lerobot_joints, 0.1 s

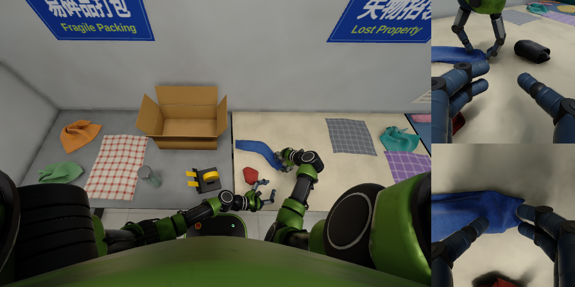R joints 32 -8 98 42 -71 110, 434 -351 834, 7 4 -100, -86 -51 -8, 32, tips 0 -25 145, 12 24 147, -12 24 147. L joints -62 -8 79 100 -33 -10, 293 -257 890, 58 -78 -24, -80 -59 0, 32, tips 0 25 146, 12 -24 147, -12 -24 147. Torso joints 726. Base. Head 0 62. Camera 96 -1 1713, 47 0 -88, 0 -100 0
{"right_j1.pos": 32.4, "right_j2.pos": -8.1, "right_j3.pos": 97.8, "right_j4.pos": 41.6, "right_j5.pos": -70.9, "right_j6.pos": 109.7, "right_grip.pos": 25, "right_thumb_x.pos": 0.0, "right_thumb_y.pos": -24.8, "right_thumb_z.pos": 145.5, "right_index_x.pos": 11.5, "right_index_y.pos": 23.8, "right_index_z.pos": 146.5, "right_middle_x.pos": -11.5, "right_middle_y.pos": 24.2, "right_middle_z.pos": 146.9, "left_j1.pos": -61.8, "left_j2.pos": -8.1, "left_j3.pos": 79.1, "left_j4.pos": 100.1, "left_j5.pos": -32.5, "left_j6.pos": -9.6, "left_grip.pos": 25, "left_thumb_x.pos": 0.0, "left_thumb_y.pos": 25.1, "left_thumb_z.pos": 145.6, "left_index_x.pos": 11.5, "left_index_y.pos": -23.6, "left_index_z.pos": 146.8, "left_middle_x.pos": -11.5, "left_middle_y.pos": -24.0, "left_middle_z.pos": 146.5, "t1.pos": 725.9, "forward.pos": 0.0, "left.pos": 0.0, "turn_left.pos": 0.0, "pan.pos": 0.0, "tilt.pos": 62.1}

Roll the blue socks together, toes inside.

{"right_j1.pos": 32.4, "right_j2.pos": -8.0, "right_j3.pos": 96.0, "right_j4.pos": 42.1, "right_j5.pos": -69.6, "right_j6.pos": 108.4, "right_grip.pos": 25, "right_thumb_x.pos": 0.0, "right_thumb_y.pos": -24.7, "right_thumb_z.pos": 145.5, "right_index_x.pos": 11.5, "right_index_y.pos": 23.9, "right_index_z.pos": 146.5, "right_middle_x.pos": -11.5, "right_middle_y.pos": 25.2, "right_middle_z.pos": 147.0, "left_j1.pos": -61.8, "left_j2.pos": -8.1, "left_j3.pos": 79.1, "left_j4.pos": 100.1, "left_j5.pos": -32.5, "left_j6.pos": -9.6, "left_grip.pos": 26, "left_thumb_x.pos": 0.0, "left_thumb_y.pos": 25.9, "left_thumb_z.pos": 145.9, "left_index_x.pos": 11.5, "left_index_y.pos": -23.7, "left_index_z.pos": 146.9, "left_middle_x.pos": -11.5, "left_middle_y.pos": -24.4, "left_middle_z.pos": 146.4, "t1.pos": 725.9, "forward.pos": 0.1, "left.pos": 0.2, "turn_left.pos": 0.0, "pan.pos": 0.2, "tilt.pos": 62.1}
